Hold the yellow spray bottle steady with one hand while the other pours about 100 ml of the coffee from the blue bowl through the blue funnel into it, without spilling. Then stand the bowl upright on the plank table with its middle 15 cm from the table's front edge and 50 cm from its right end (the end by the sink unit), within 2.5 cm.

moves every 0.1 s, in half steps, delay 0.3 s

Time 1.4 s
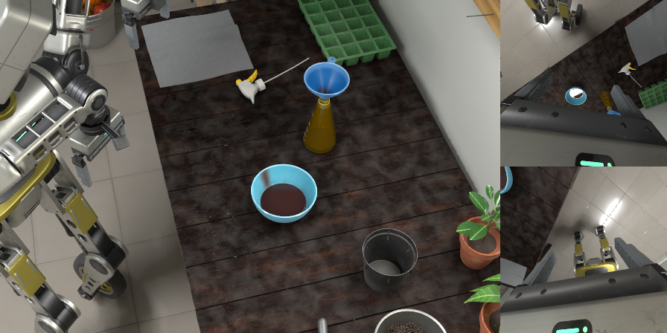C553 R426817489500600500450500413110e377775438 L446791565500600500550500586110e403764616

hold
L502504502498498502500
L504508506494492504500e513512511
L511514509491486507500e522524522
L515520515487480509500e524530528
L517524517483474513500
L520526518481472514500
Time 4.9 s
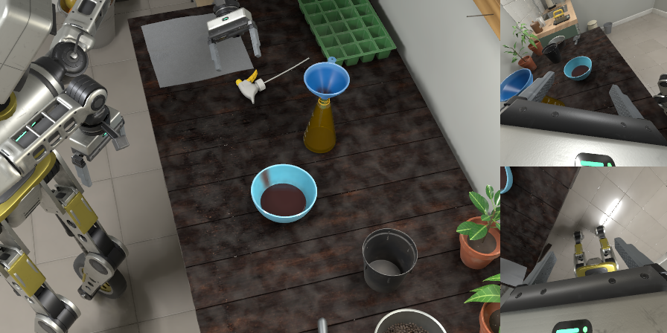C553 R426817489500600500450500413110e377775438 L496842591522540411411546498104e412807641

L557554511481470516500
L559556509481472516500
L563560507481472514500
L565562507481470514500
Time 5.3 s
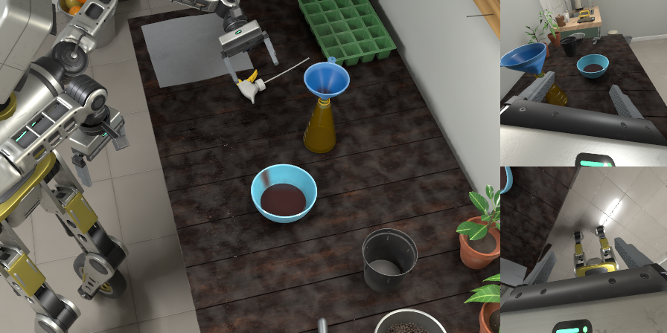C553 R426817489500600500450500413110e377775438 L508854594539530413410534472104e418813640

L567566506483470513500
L571568504483470515500
L564564503483472513500
L556556501485478511500
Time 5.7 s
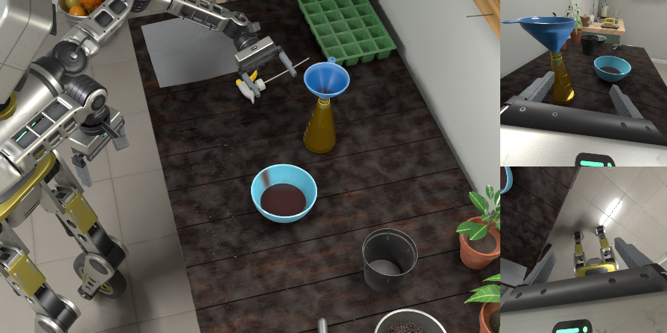C553 R426817489500600500450500413110e377775438 L524869595556522420417516446104e429824635

L540540503491484507500
L524524502494488504500
L512510501
hold
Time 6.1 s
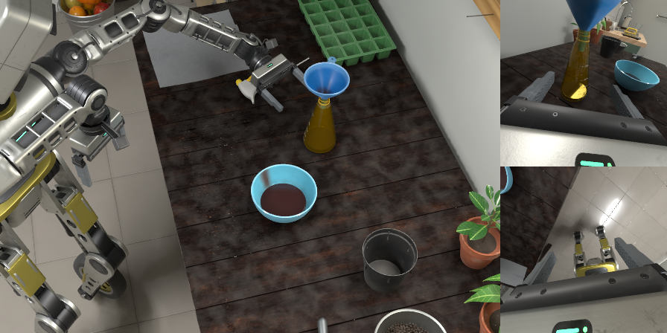C553 R426817489500600500450500413110e377775438 L536881596566519428426502433104e436833630

L502500500500500500500
hold
hold
L505500494
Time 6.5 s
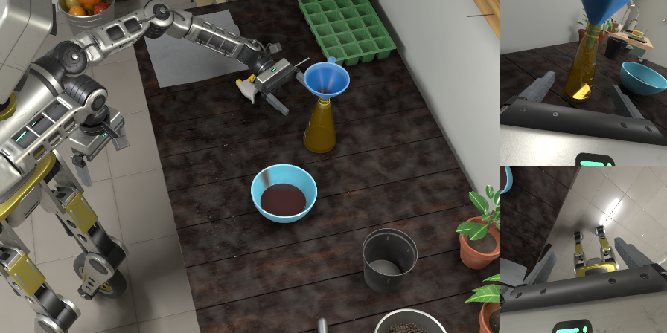C553 R426817489500600500450500413110e377775438 L538883596569519430429500430104e438836627

L515502485
L528506474
L539510461498498500497
L544510456
L544510456500500500495
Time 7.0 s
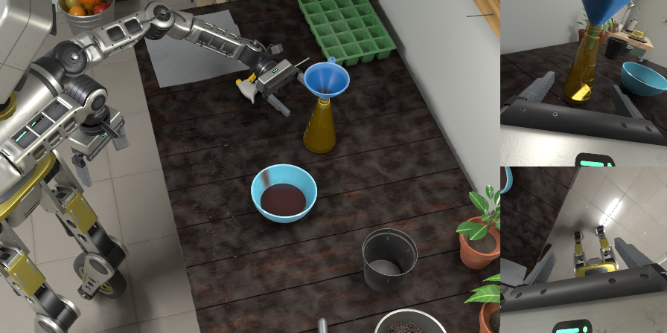C553 R426817489500600500450500413110e377775438 L540883594569519430429500430104e440837626

L541508460
L533508467500500500494
L524506476
L515504485
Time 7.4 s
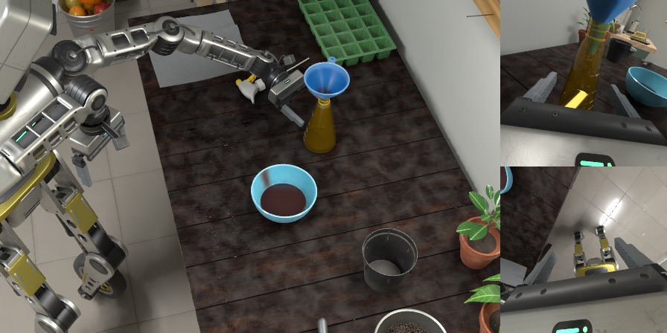C553 R426817489500600500450500413110e377775438 L550886584569519430429500430096e449845613

L509502491
hold
hold
L500500502502498500472
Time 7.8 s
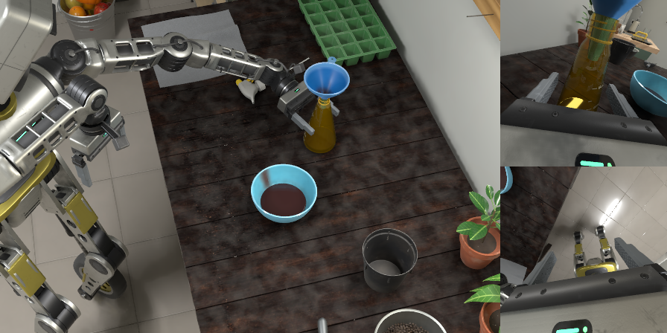C553 R426817489500600500450500413110e377775438 L554887579569519430429499430090e452847606

hold
L500500502500500500500
L500500500
hold
